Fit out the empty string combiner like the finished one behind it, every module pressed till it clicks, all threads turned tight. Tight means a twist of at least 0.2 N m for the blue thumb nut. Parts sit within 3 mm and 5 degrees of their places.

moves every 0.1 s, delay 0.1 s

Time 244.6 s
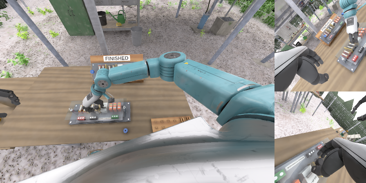C557 R443622301501600500407501463045t515518624i521577625m504579625e534561318 L379581283500600501479501402038t516479624i521427625m504425625e373530188 E482557

R515476509500507500500m500497500
R534487518500514500500i500497500
R548497526500519500500
R554502529499521500500
R555504530499522500500
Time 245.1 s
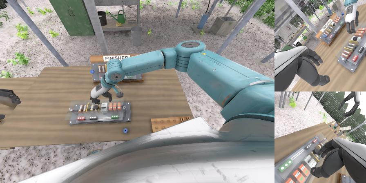C557 R458613309500600501401500484046t515516624i521577625m504577625e548554324 L379581283500600501479501402045t515483624i521424625m504423625e373530188 E482557

R555504531500523499500e558498497 L501500500
R554504532500523499500e555497493 L510504499500505500500
R554504533500522500500e553499488 L523510498500512500500
R554505533500522500500e550499485 L540517497500520500500
R553504534500523500500e545497483 L553523495500527500500
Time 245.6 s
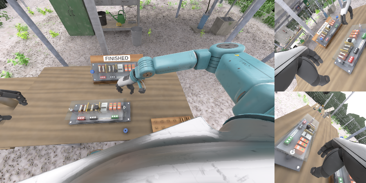C557 R487616326500600500403500525046t515516624i521577625m504577625e579554322 L386583282500600501468501405045t515483624i521424625m504423625e373530188 E482557

R552504536500523499500 L560526495500530500500
R551504537500523499500 L562526495500531500500
R550505539500522500500 L562527495499531500500
R548505541500522500500 L561526495499531500500
R546505543500523500500 L561527495500531500500
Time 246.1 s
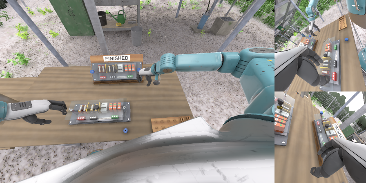C557 R514618346500600500422500563046t515516624i521577625m504577625e600552312 L418597280500600500423500436045t515483624i521424625m504423625e370539199 E482557

R543505545500523500500e511495493 L560528495500530499500
R538505549501522499500 L560528495500530499500
R531505554501522499500 L560529495500530500500e516539555
R522507557500523500500 L560530495500530500500
R514508560500523500500 L559530495500530500500
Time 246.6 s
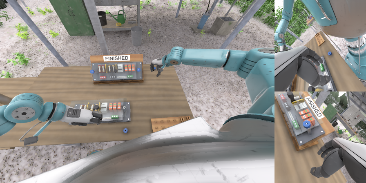C557 R534621372500600499454500589046t515516624i521577625m504577625e604551310 L450612277500600500401500487045t515483624i521424625m504423625e373559225 E482557

R508512561501522500500 L558532495500529500500
R506517559501521500500 L557534496500528500500
R504523548501518499500 L549532496500525500500
R502527535501513499500 L539529496500520500500
R500525520501508499500 L525524497501513499500
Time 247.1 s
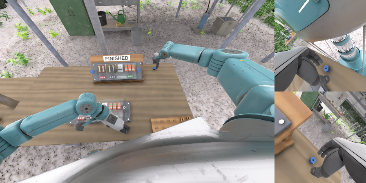C557 R539629401500600499490501599046t515516624i521577625m504577625e584558319 L478629275499600499407500537045t515483624i521424625m504423625e393578251 E482557

R499520509 L513518498501507499500
R499511503501501500500 L505510499
L502504500
R499501500
hold
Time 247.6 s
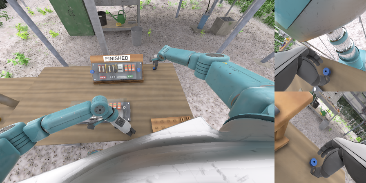C557 R539636405500600500495500600046t515516624i521577625m504577625e573563320 L484636274500600500411500545045t515483624i521424625m504423625e401582255 E482557

hold
hold
hold
L499500500
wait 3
R500505501t500504500i500496500m500496500 L501505500499500500500t500496500i500504500m500504500
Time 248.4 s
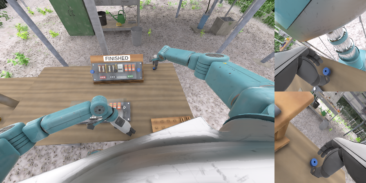C557 R539636405500600500495500600046t515516624i521577625m504577625e573563320 L484636274500600500411500545045t515483624i521424625m504423625e401582255 E482557

R500510501t500509500i500491500m500490500 L501511500t500490500i500509500m500509500
R499513501t500511500i500489500m500488500 L501513500t500488500i500511500m500511500
R499512500t500511500i500489500m500489500 L500512500t500490500i500511500m500511500
R500509500t500508500i500496500m500495500 L500509500t500499500i500501500m500501500
R500505500t500503500i500496500m500497500 L500505500t500495499i500504499m500502500
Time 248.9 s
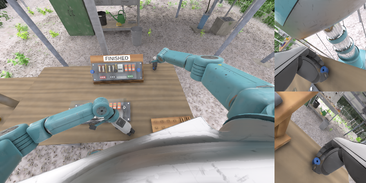C557 R539641405500600500495500600023t515527624i521565625m504565625e570565320 L484641274500600499411501545022t515472624i521435625m504434625e402584254 E482557

Ri500499500 L500502500t501488497i499507498m500504499
R500501500t500506498i500495499m500497499 Lt501486496i499510497m500506498
Rt501512496i500492497m501496498 Lt501490497i500507498m500504498
Rt501514496i499491497m501495498 Lt500490497i500507498m500504498
Rt501514496i499491497m500494498 Lt500489497m500504499
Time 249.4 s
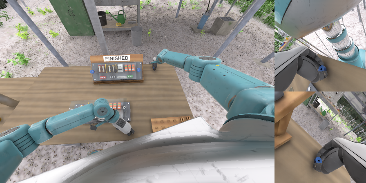C557 R539642405500600500495500600017t516531624i521562625m504563625e569566320 L484642274500600499411500545016t516468623i521438624m504436625e403585254 E482557

Li499507498
R500499500 L500499500t501488497i499508498m500505499
R500494500500499500500 L500494500
R500485499500497500500e514489502 L499485501500499501500t501487496m501506498
R499473492500491500500e530481500 L497471502500494501500i500509497
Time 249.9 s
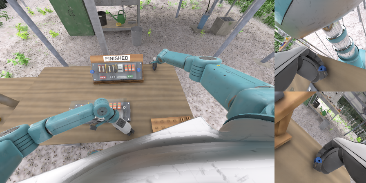C557 R539641405500600500494500600016t516531624i521562625m504562625e569566320 L484641274500600499411500545016t516468624i521438625m504436625e402584254 E482557

R498464481500482500500 L493459504500487500500
R497465465500469500500 L484452510500477500500e472478492
R495471451500458500500 L473453516500467500500
R493481444499453500500 L464464522500459500500
R492488444499452500500 L459476525500455500500
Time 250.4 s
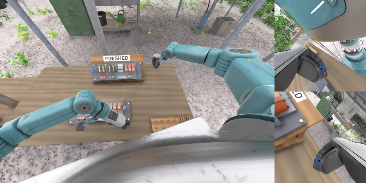C557 R537626391501600501454500589016t516531624i521561625m504562625e592555316 L477621278499600500401500514016t516468624i521438625m505436625e391575251 E482557

R490493445499452501500 L457488526500454500500
R487495445499451501500 L457495526500453500500
R482496447499451501500 L457499526500453500500
R476497449499451500500e493503504 L457500526500453500500
R471496451499451500500e484503510 L457500526500453500500
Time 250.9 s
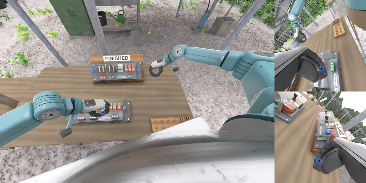C557 R532622363501600501402500522016t516531624i521561625m504562625e602554310 L455614292500600499424500435016t516468624i521438625m505436625e379569233 E482557

R469496452499451500500e476505514 L457501525500452501500
R466496454499451500500e469507516 L456501523500452501500
R464497456499451500500e461507518 L455501522500453501500
R462497457499452500500e454506519 L453501518500453501500
R461496459499452500500e448504518 L453500512500452501500
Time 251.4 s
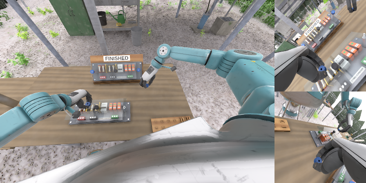C557 R515620338500600501422501438016t516531624i521561625m504562625e589557317 L431614304500600499500499400016t516468624i521438625m505436625e379571229 E482557

R461496460499452500500e442503515 L453501501500452501500
R460496461500453500500e437503510 L455502491500454501500
R459497461500453500500e432501505 L461504485500460501500
R460497463500454500500e429499499 L470508484499467501500
R464497468500460500500e436497494 L483511489499480500500
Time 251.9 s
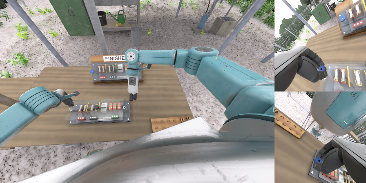C557 R495618316500600500498500400016t516531624i521561625m504562625e558558323 L408614304500600500573500432016t516468624i521438625m505436625e381575229 E482557

R471498474500468500500 L494512495499491500500
R482501484500480500500t500514496i500492498m501494498 L499508498
R492504493500490500500
R498504498
hold
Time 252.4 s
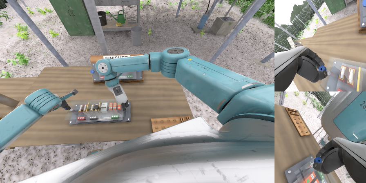C557 R482618305500600500546500411016t515531624i521561625m504562625e535558320 L403618301500600499585500447016t516468624i521438625m505436625e382577228 E482557

hold
L500500500501500500500
R500501500499500500500 L501500500503500501500
R501502501498500500500 L502501499504500502500
R501503501498500500500 L502503499
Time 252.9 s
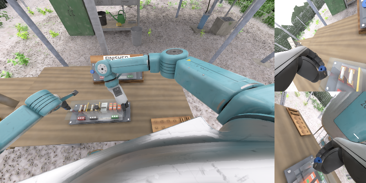C557 R482619305500600499547499412016t515531624i521561625m504562625e535558319 L403618301499600502585502447016t516468624i521438625m505436625e382577228 E482557

R500504501 L500504500
R500505500 L500505501
R500506500 L500506500
R500506500 L500506499
R500506499 L500506500
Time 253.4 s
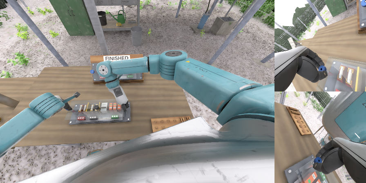C557 R482621305500600498547498412016t515531624i521561625m504562625e535560319 L403621301498600503585503447016t516468624i521438625m505436625e382578227 E482557

R500506499 L500506500
R500506500 L500506500
R500504500 L500505500
hold
hold
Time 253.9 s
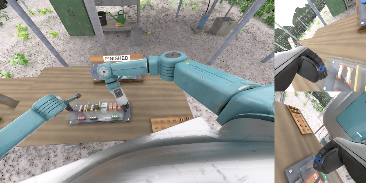C557 R482623305500600498547498412016t515531624i521561625m504562625e534561319 L403623301498600504585504447016t515468624i521439625m505436625e383579226 E482557

R499504499t501511497i499494498m500495498 L499503500t501490497i500506498m500505498
R499504499501500500500t500504499i500498499m500498499 L499504500498500499500t500496499i500502499m500502499
R499504499t500499500i500501500m500501500 L499504500497500498500t500501500i500499500m500499500
R499504499501500500500t500499500m500502500 L498504500i500498500m500498500
R500503496t500499500i500502500m500502500 L495503501t500501500i500498500m500498500
R503501492t500498500i500502500m500503500 L493501503499500500500t500502500i500497500m500497500
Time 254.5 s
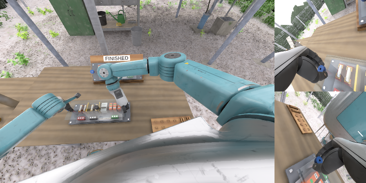C557 R482624305500600499547499412019t516528624i522562625m504563625e534561318 L403624301500600501585501447020t516471624i522437624m504435625e383579226 E482557

R504501491t499496499i500506500m500506500 L491500505t500504500i500495501m500495501
R504501492500500500500t499496499i500508500m500508500 L491500505t499505500i500493501m500494501
R505501495t499499499i500507500 L491500501t499502499m500496500
R507501497 L491501497t499499499i500496500
R508501497t500504500 L491501497t498496499m500499500
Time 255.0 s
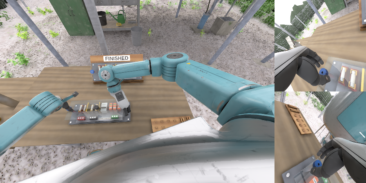C557 R484624302500600500547501412041t514516624i522571625m504572625e537562319 L400624302500600500585500447040t517484624i522429625m504428625e382578226 E482557

R508500496t501506500 L490500498t498493500
R507500494t501509500 L489500501t498491499
R505500492t501511499 L490500504t498488499
R502500490t500513499 L492499507t500486499
R499500489t498515498 L493499509t503484499
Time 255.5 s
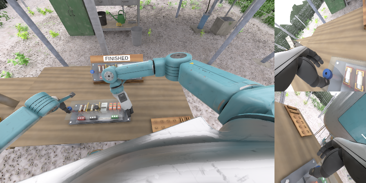C557 R487624300500600501546501411044t518513625i522572625m504572625e540563320 L396625302500600499585499447044t510487624i522428625m504428626e381576224 E482557

R496500490t495514498e496500499 L496499511t507484499
R493500492e494498499 L500499512t511484499
R491500495t492503500 L505499511t513488500
R490501498t491497501 L509500510t514495500
R491501502t493493501 L510501505t511503501
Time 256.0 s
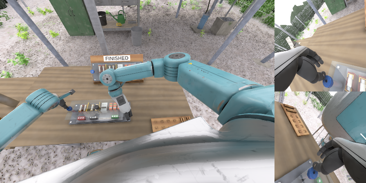C557 R486624296500600500546500411024t517532622i522572625m504572625e539563319 L395624306500600500585500447023t513466622i522428625m504428626e382577227 E482557

R492501504t495489502 L510501502t507508502
R494500507t497487502 L508501499t503510502
R495501509t500486502 L507500497t499510502
R498501510t503487502 L506501494t496510501e498498498
R501500510t505489501 L505501492t494510501
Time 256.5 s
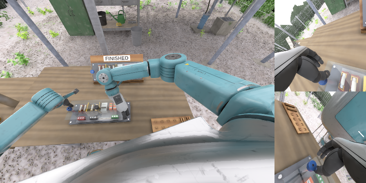C557 R482624298500600500547500412034t508523624i522572625m504572625e535562318 L399624306500600500585500447031t523474624i522428625m504428626e384579229 E482557

R504500509t507493501 L501500492t494507500
R506500508t507496500 L498500492t493504500
R508500505t507501500 L495500493t492502500
R508500502t505503500 L493500494t492499500
R508500499t503505500 L491500496t492497500
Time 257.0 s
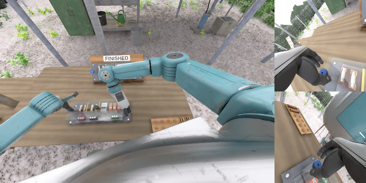C557 R484624301500600500547500412044t516513625i522572625m504572625e537562319 L399624302500600500585500447042t518485625i522428625m504428626e382577227 E482557

R507500497t501506500 L490500498t494494499
R505500495t500507500 L490500501t496492499
R504500493t499509500 L491500504t498490499
R502500491t498510499 L492499507t501489499
R499500490t496510499 L494499509t504488499
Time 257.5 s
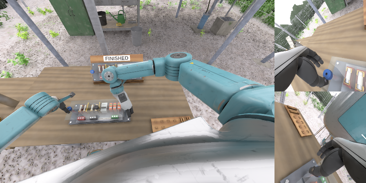C557 R487624300500600500546500411041t520516625i522572625m504572625e540562320 L396624302500600500585500447042t508485624i522428625m504428626e380576225 E482557

R496500491t495509499 L498499510t507488499
R493500492t493507499 L501499511t510489500
R490500493t490506499 L505499511t513492500
R489500496t488502499 L508500510t515496501
R489501501t488496500 L510501506t514503501
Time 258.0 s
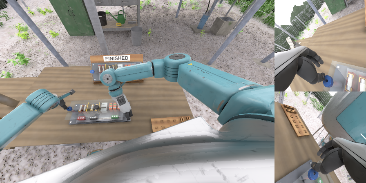C557 R486624296500600500546500411026t520531623i522572625m504572625e539563319 L395624306500600500585500447024t510467622i522428625m504428626e381576227 E482557

R490501504t491491500 L510502502t510508502
R492501507t495488501 L509502499t505511502
R495501509t499487502 L508501497t501512502
R498500510t502488502 L506501495t497510501
R501500509t504490501 L504500493t495507501
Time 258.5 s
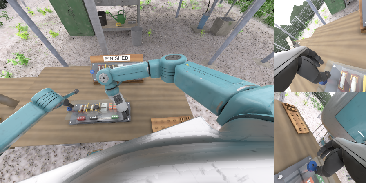C557 R482624298500600500547500412034t507523623i522572625m504572625e536563318 L399624306500600500585500447034t523477624i522428625m504428626e383578229 E482557

R503500509t506493501e502495503 L501500492t494505501
R505500508t508496501 L498500492t493503500
R507500505t508500501 L496500493t494500500
R508500502t507503500 L494500494t493498499
R508500500t505505500 L492500496t493495499
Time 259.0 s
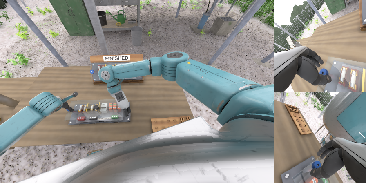C557 R484624301500600500547500412044t513513625i522572625m504572625e537561319 L399624302500600500585500447042t518485625i522428625m504428626e382578226 E482557

R508500497t504507500 L490500499t494494499
R506500494t502509500 L490500502t496491499
R504500493t500508500 L490499504t498490499
R501500492t498509499 L492499507t501488499
R498500491t496508499 L495499509t504488499
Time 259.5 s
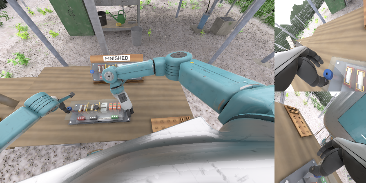C557 R488624300500600500547500412040t520517625i522572625m504572625e541562320 L396624302500600499585500447041t509484624i522428625m504428626e381576224 E482557

R495500491t494508499 L498499511t507489499
R493500492t492506499 L501499511t510490500
R490500494t490504499 L505499511t511493500
R489501497t489499500 L508500509t512499501
R489501501t489494501 L509501505t510505501e503501507
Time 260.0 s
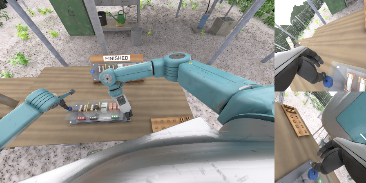C557 R486624296500600500546500411026t519531623i522572625m504572625e539563320 L395624306500600500585500447025t512468622i522428625m504428626e382577227 E482557

R490501504t492489501 L510502502t507509502
R492501507t495486502 L509502499t503511502
R495501509t499485502 L509502497t500512502
R498501510t503487501 L507502494t497512502
R501501509t505491501 L505501492t495511501
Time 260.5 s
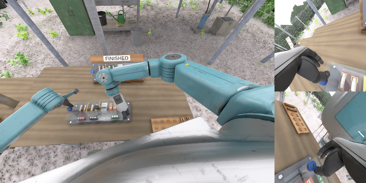C557 R482624298500600500547500412036t507521624i522572625m504572625e535563318 L399624306500600500585500447032t522475624i522428625m504428626e383578229 E482557

R503500508t507495501 L501500492t494507501
R505500507t507499501 L499500493t493504500
Rt507502500 L498500495t493501500
Rt505504500 Lt494498499
Rt503505500 Lt496496499
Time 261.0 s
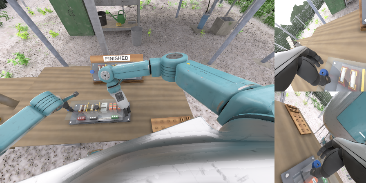C557 R483624302500600500547500412043t515514625i522572625m504572625e536562319 L400624303500600500585500447042t515485625i522428625m504428626e382578227 E482557

Rt502506500 Lt498495499
Rt502507499 Lt498493499
R501500499t502508499 Lt499493499
R504500500t501508499 L497500498t499492499
R507500500t501509499 L494499497t499491499
